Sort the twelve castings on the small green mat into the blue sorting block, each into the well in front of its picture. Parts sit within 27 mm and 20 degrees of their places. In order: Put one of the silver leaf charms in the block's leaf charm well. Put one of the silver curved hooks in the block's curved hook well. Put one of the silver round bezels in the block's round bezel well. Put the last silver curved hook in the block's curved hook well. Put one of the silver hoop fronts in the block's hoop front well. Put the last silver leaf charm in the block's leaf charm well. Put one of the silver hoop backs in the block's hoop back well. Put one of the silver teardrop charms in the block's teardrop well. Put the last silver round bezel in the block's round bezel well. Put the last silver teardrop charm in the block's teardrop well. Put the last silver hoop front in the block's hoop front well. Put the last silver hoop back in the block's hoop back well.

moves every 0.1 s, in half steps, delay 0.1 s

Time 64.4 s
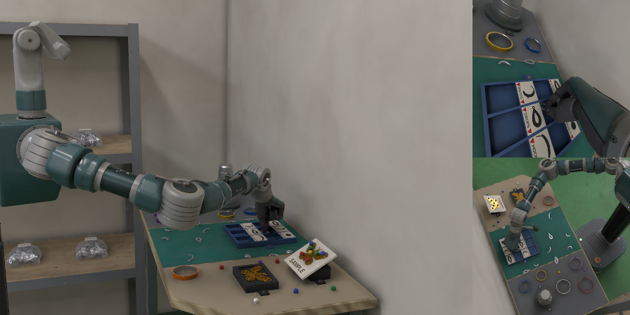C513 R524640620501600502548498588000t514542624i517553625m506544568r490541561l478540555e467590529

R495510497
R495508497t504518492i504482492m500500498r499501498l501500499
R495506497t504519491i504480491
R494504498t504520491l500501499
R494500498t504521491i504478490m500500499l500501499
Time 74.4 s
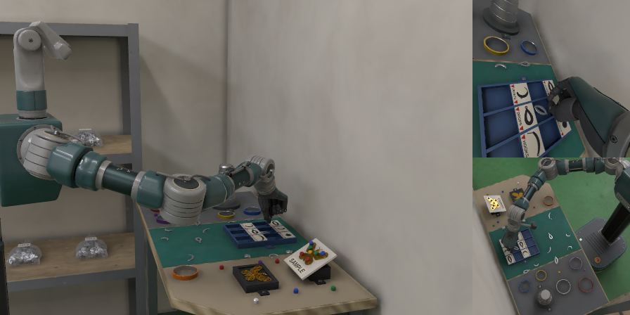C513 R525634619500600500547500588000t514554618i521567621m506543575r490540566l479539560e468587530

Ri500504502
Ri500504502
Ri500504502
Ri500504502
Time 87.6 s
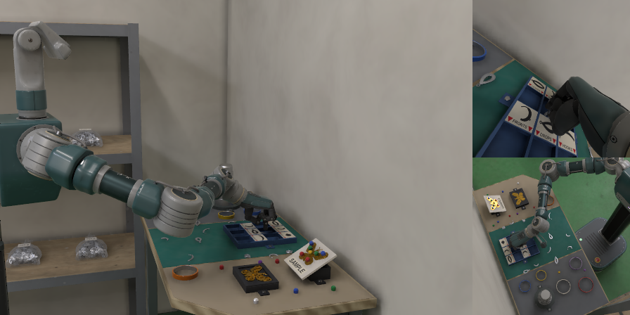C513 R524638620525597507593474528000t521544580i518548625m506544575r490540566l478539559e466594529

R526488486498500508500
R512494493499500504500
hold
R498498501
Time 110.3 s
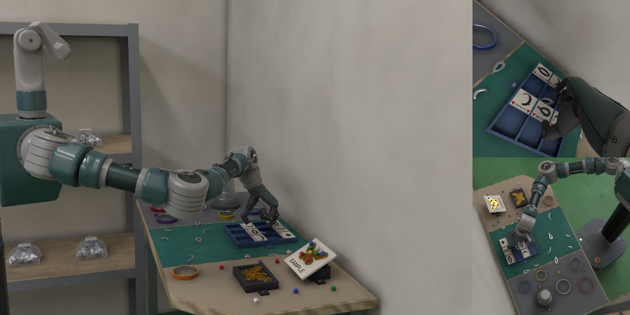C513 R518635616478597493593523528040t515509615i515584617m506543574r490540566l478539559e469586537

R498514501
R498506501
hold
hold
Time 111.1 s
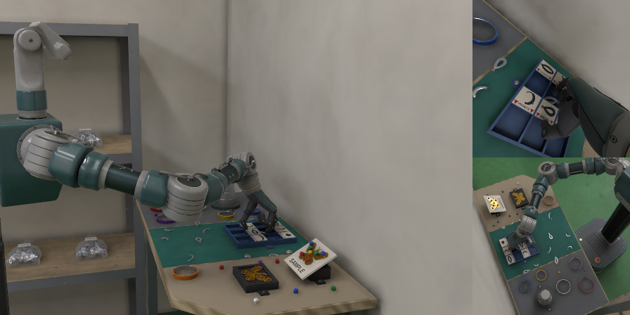C513 R517639617478597493593523528040t515509616i515584617m506543574r490540566l478539559e469588537

R498502501498500506500
R496500501498500508500
hold
R496502501499500504500
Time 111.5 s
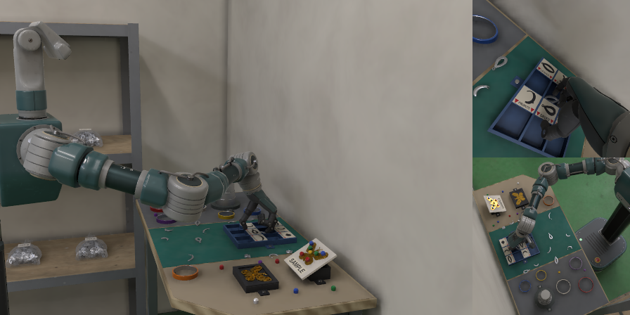C513 R516640616475596492592527528040t515509616i515584616m506543574r490540566l478539559e469588538

hold
Ri500501501
hold
R494502500497500503500
R494500500496500507500
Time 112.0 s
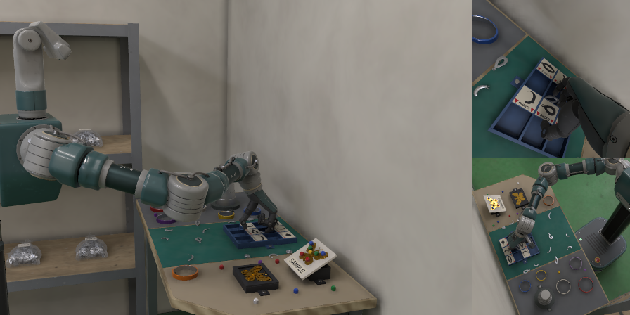C513 R516639616474596492592527528040t515509616i515584617m506543574r490540566l478539559e469588539

R492500498497500512500
R492502498497500512500
R492502498497500510500
R492502500496500507500
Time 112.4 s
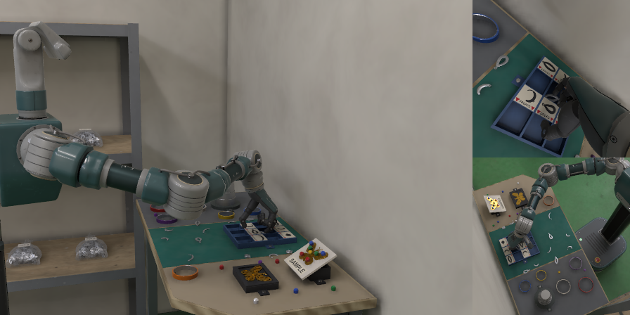C513 R516639616468594490590533527040t515509616i515585617m506543574r490540566l478539559e469587540

hold
hold
hold
R496500499500500500500t500497505i501505509
R498494499501500498500t501490508i501512509
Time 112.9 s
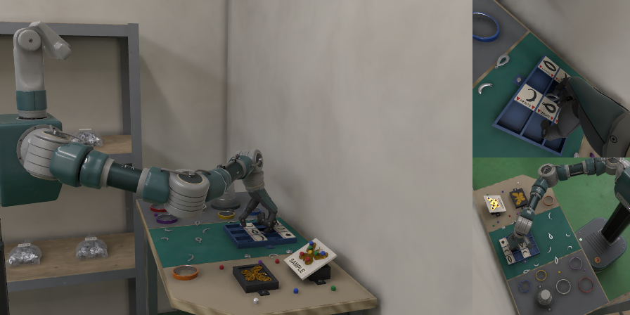C513 R515639616466594490590535527040t515509616i515585617m506543574r490540566l478539559e469587541

R496490499502500494500t496485507i502514506e501494490
R494492500503500490500t499484502i502515501e500494484
R486490496503500488500t501489499i502513498
R477486494503500488500t502494499i501508498
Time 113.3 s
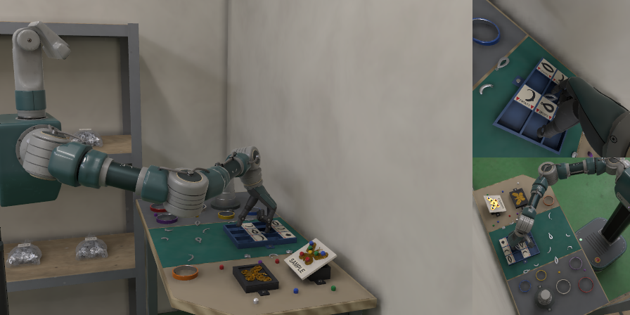C513 R515636616471595491591530527062t513493624i516597626m506543574r490540566l478539559e469586539

R471484492503500488500i499504498
R471490492503500488500i498505498
R474496495503500490500
R476500496503500490500
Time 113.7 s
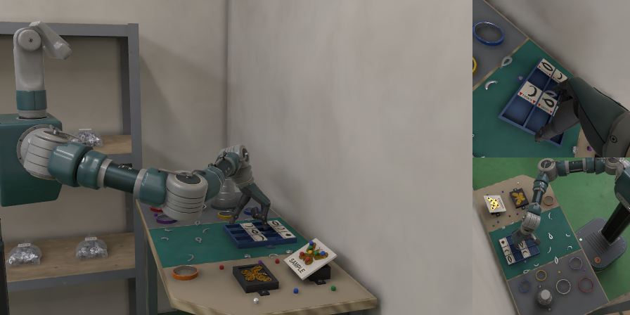C513 R512634615478597493593523528069t515488623i517601625m506543574r490540566l478539559e469586533

R480500497502500492500
R485502496
R490502499501500498500
R494504500501500498500
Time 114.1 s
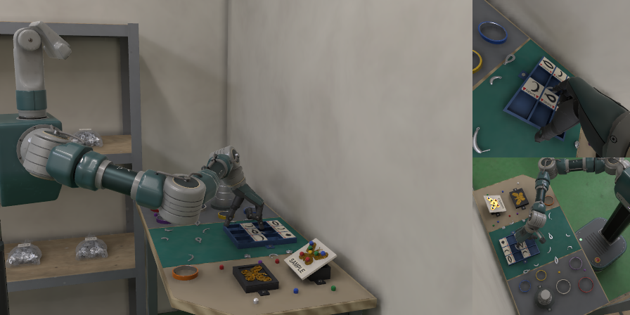C513 R508634614484599495595517528070t515488623i515602625m506543574r490540566l478539559e468587529

hold
hold
hold
hold
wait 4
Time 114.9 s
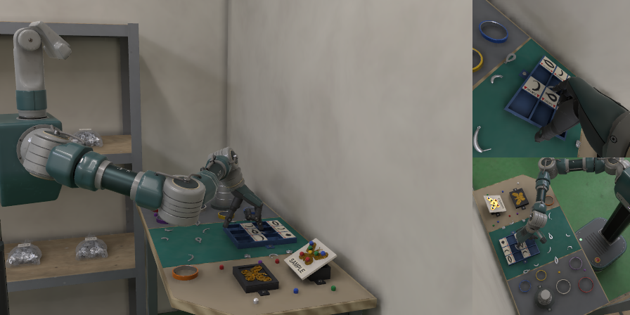C513 R507635614485599495595516528071t515488623i515603625m506543574r490540566l478539559e468587529

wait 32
R500504500501500498500
R500510500501500496500
R500514500
R498512501
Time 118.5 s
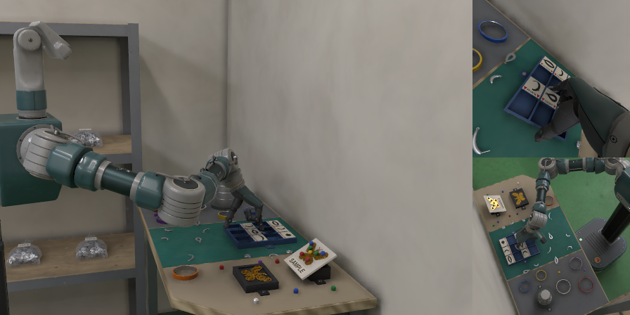C513 R507636614486599495595515528071t515488623i515604624m506543574r490540566l478539559e468588529

R498508501
R496506501
hold
R498502499i500502499
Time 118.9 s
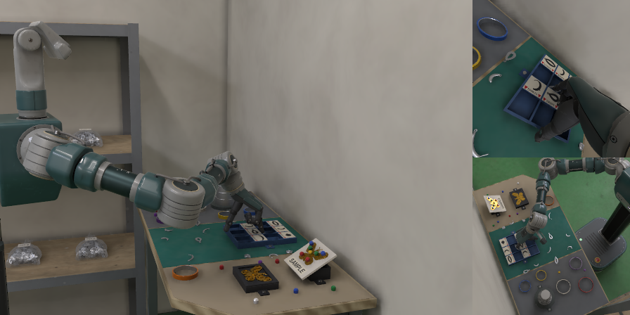C513 R508638614487599496595514528071t515488623i515604624m506543574r490540566l478539559e467589529

R502502501
R505502503i500502499
R507502504i500504499
R509500505
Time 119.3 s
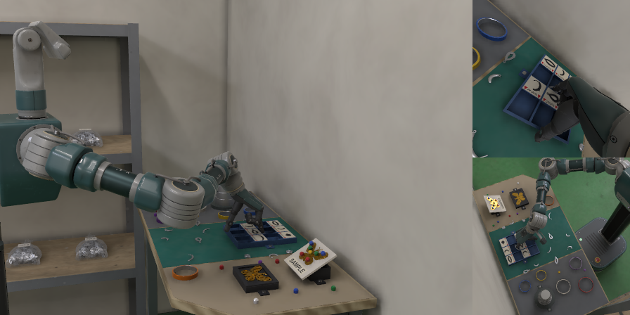C513 R508638614487599496595514528070t515488623i515603625m506543574r490540566l478539559e467589529

R509502505i500506498
R509500505
R509500505
R509500505
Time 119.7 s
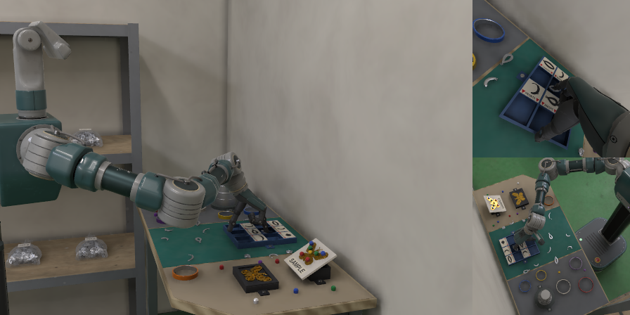C513 R511638615487599496595514528073t515488623i515607623m506543574r490540566l478539559e468589530

R509500505
R507500504i500499500
R507500504
R507500504
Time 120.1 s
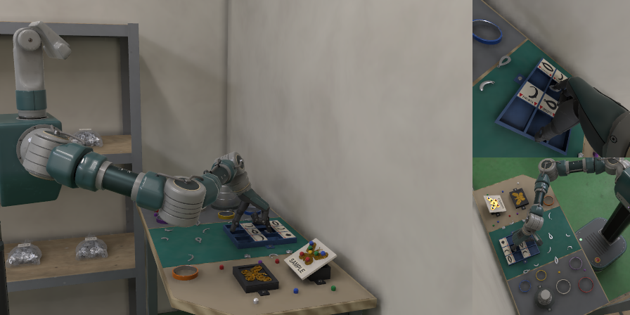C513 R513638615487599496595514528073t515488623i515607623m506543574r490540566l478539559e468589532

hold
hold
R498500499i501501500
hold
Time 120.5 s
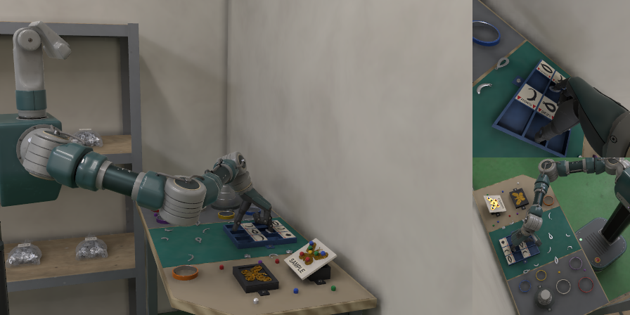C513 R514638616487599496595514528072t515488623i515606623m506543574r490540566l478539559e468589533

hold
hold
hold
Ri500500499
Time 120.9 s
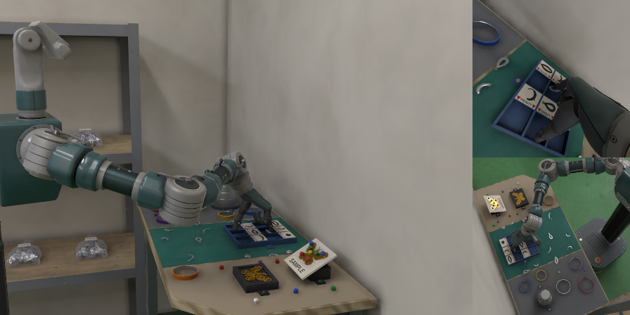C513 R514638616487599496595514528072t515488623i515606623m506543574r490540566l478539559e468589532

Ri500499500
Ri500498500
Ri500496501
Ri500495502
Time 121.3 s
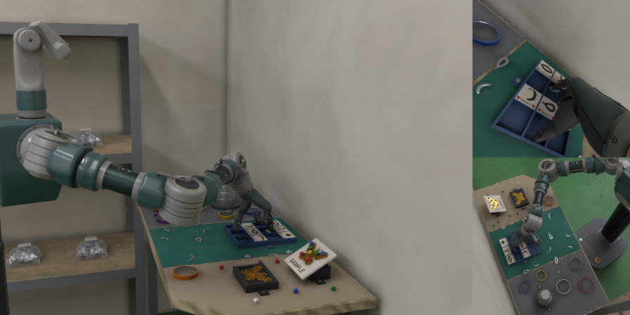C513 R514638616487599496595514528072t515488623i515605623m506543574r490540566l478539559e468589532

Ri500493502
Ri501492503
Ri501491502
Ri501492502
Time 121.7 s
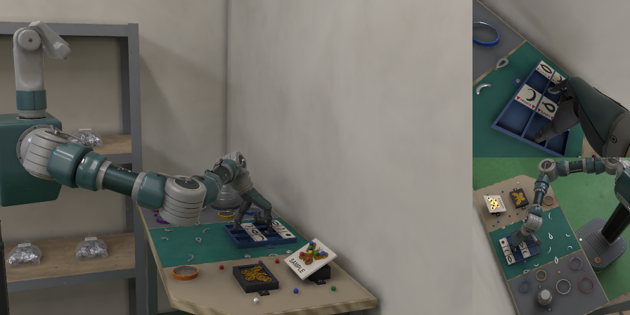C513 R514638616487599496595513528070t515488623i515602624m506543574r490540566l478539559e468589532

Ri500493501
Ri500495501
hold
hold
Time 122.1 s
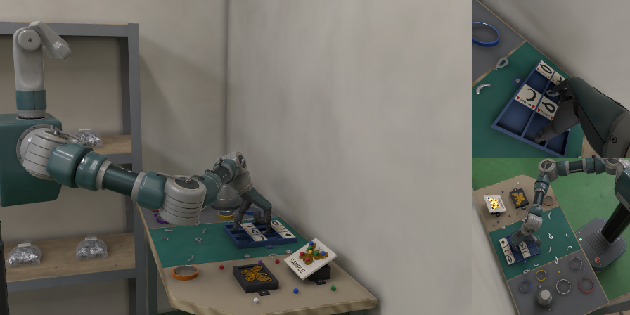C513 R515638616487599496595513528066t515488623i515594626m506543574r490540566l478539559e468589532

hold
R496504501
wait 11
Ri501499500
hold
hold
Ri500499501
hold
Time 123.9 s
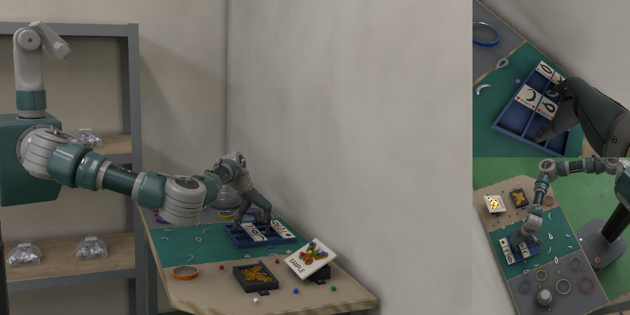C513 R515638616487599496595513528066t515487623i516594626m506543574r490540566l478539559e468589532

hold
hold
Ri500500499
Ri500501499
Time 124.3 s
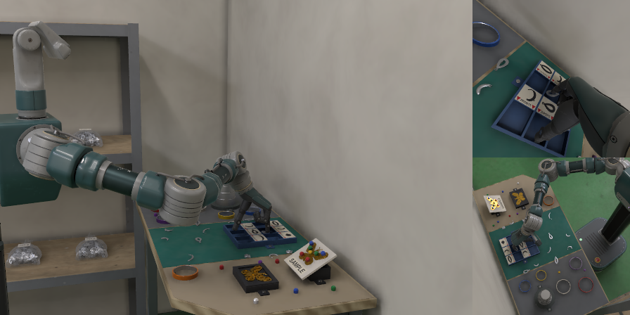C513 R514638616487599496595513528066t515487623i516594627m506543574r490540566l478539559e468589532

Ri500502499
hold
Ri500501500
hold
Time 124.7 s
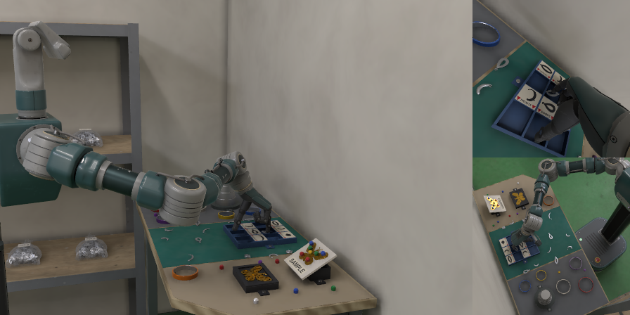C513 R514638616487599496595513528067t515487623i516595626m506543574r490540566l478539559e468589532

hold
Ri500500501
hold
hold
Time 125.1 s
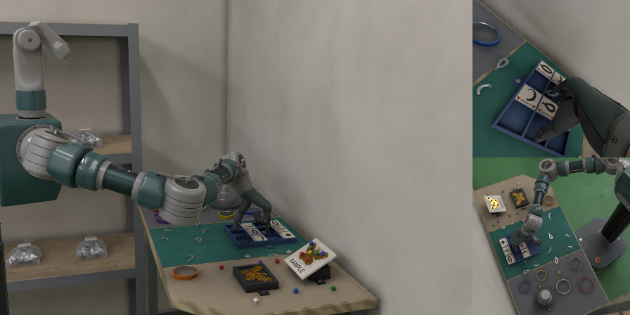C513 R514638616487599496595513528067t515487623i515595627m506543574r490540566l478539559e468589532

Ri500501499
Ri500503499
Ri500505498
hold
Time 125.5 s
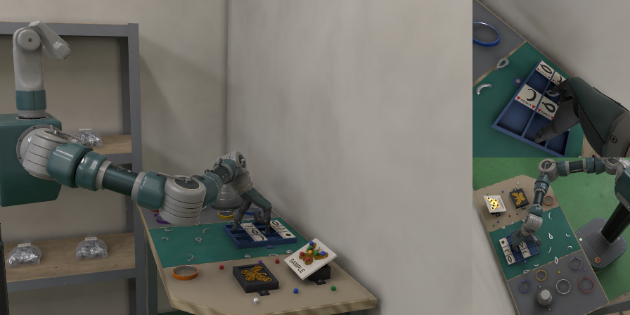C513 R514638616487599496595513528067t515487623i515595626m506543574r490540566l478539559e468589532

Ri500505499
hold
Ri501501500
hold
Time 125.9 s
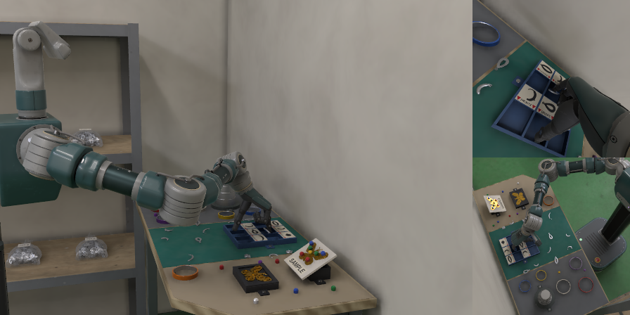C513 R514638616487599496595513528069t515487623i515599625m506543574r490540566l478539559e468589532

hold
hold
Ri500499500
hold
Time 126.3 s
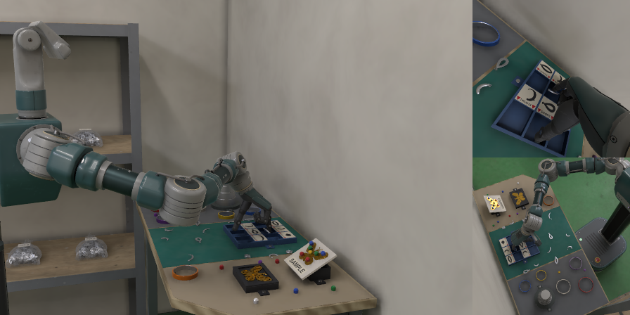C513 R514638616487599496595513528069t515487623i516599625m506543574r490540566l478539559e468589532

Ri500498500
hold
Ri500498501
hold
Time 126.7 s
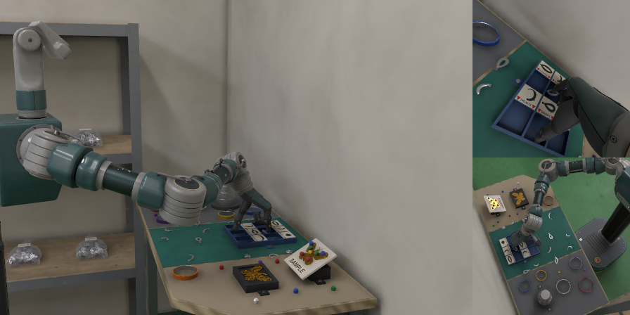C513 R514638616487599496595514528067t515487623i516597625m506543574r490540566l478539559e468589532

Ri500498501
hold
hold
hold
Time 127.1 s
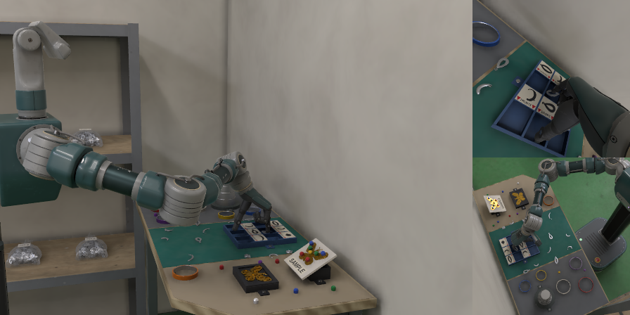C513 R514638616487599496595513528067t515487623i515595626m506543574r490540566l478539559e468589532

Ri501500500
Ri501501500
hold
hold
Ri500502499
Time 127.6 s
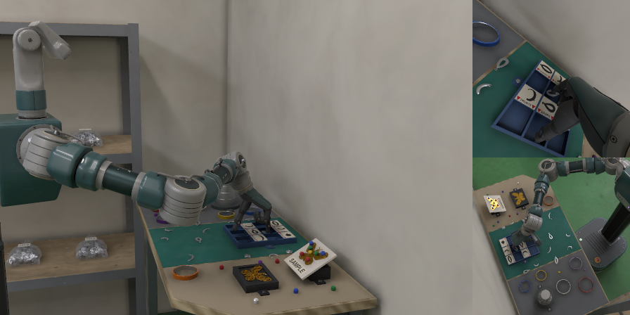C513 R514638616487599496595513528067t515487623i516595626m506543574r490540566l478539559e468589532

hold
R496502501i500502499
R494500500i500502500
hold
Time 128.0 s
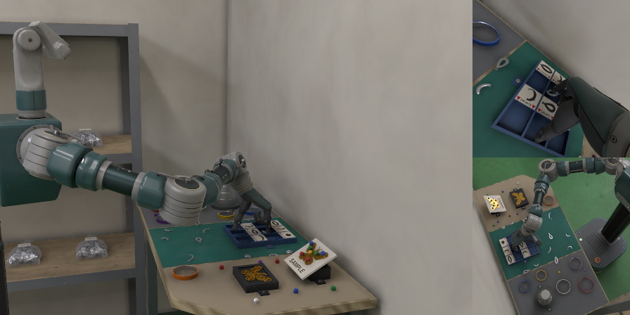C513 R514638616487599496595514528067t515487623i515596626m506543574r490540566l478539559e468589532

R494496498i501500500
R492494498
R490490499
R486488498i499504499e502488492
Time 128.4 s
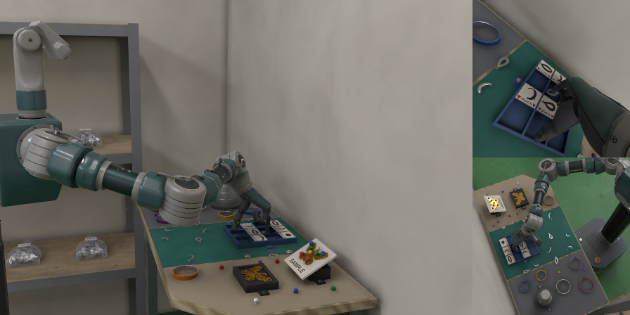C513 R514638615487599496595514528068t515487623i516597626m506543574r490540566l478539559e468589532

R481488495i499508498e501490488
R481492495
Ri500504499
Ri500502500
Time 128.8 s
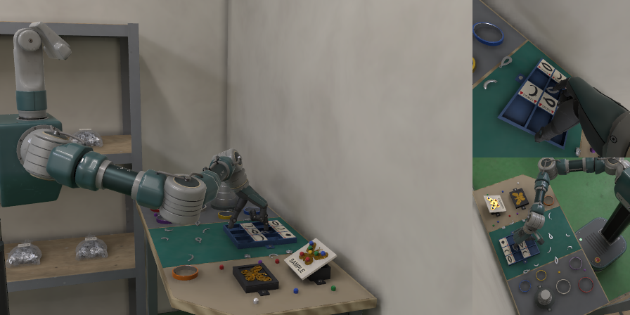C513 R511636615487599496595514528071t515487623i515604624m506543574r490540566l478539559e468587530

hold
hold
hold
R497494497498498508500
